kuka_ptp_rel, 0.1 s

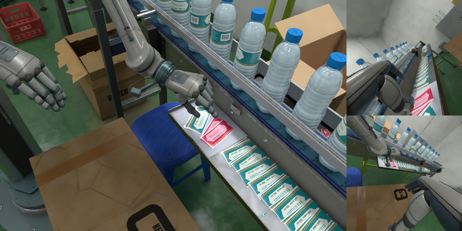R joints 141 33 61 113 82 64 -141, 500 0 350, 0 0 -100, 93 36 0, 93, tips 15 -10 122, 21 103 119, 4 105 123, -13 105 119, -28 101 98. L joints 120 29 25 81 -3 35 -60, 774 264 224, 59 14 -80, -81 7 -58, 28, tips 15 -15 122, 15 -80 123, 6 -36 87, -8 -31 78, -19 -32 71. Torso joints 730. Camera 985 -183 765, -38 54 -75, 82 58 0

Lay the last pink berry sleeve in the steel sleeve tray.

L: PTP_REL {A1 1.13, A2 -2.31, A3 0.00, A4 2.36, A5 1.83, A6 2.76, A7 -0.56}
